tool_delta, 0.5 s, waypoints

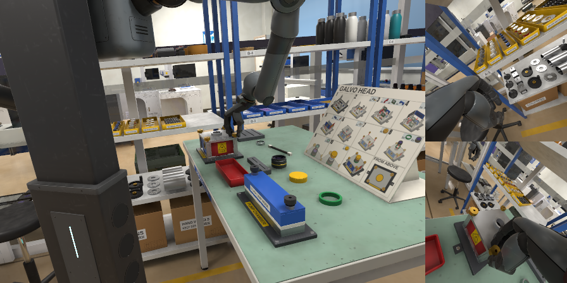R 67 272 1048, 1 100 0, -69 1 72, 19, tips 16 28 123, 25 63 124, 6 64 124, -13 40 59. L -591 288 1116, 1 100 0, 46 -1 -89, 12, tips 16 -32 123, 25 -61 124, 6 -61 125, -13 -40 67. Base. Camera 377, -2 28 96, 100 8 0

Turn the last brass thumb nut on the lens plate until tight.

R499503500500500627484t502508498i500497499m500496499r500502498 L500499500t500500500i500500500m500500500r500500500 B500500500
